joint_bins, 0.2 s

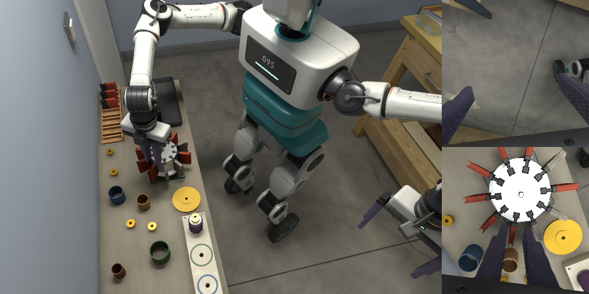R joints 107 12 -109 70 -69 82 22, 536 -57 991, 0 0 -100, -53 85 0, 24. L joints 35 119 -25 100 116 -98 -3, 275 549 1127, 0 0 -100, 0 -100 0, 128. Torso joints 380. Base. Camera 740 494 1812, -39 -45 -80, -79 62 4

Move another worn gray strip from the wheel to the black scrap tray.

124 123 135 134 122 129 76 47 128 128 128 128 128 128 128 255 128 128 128 128
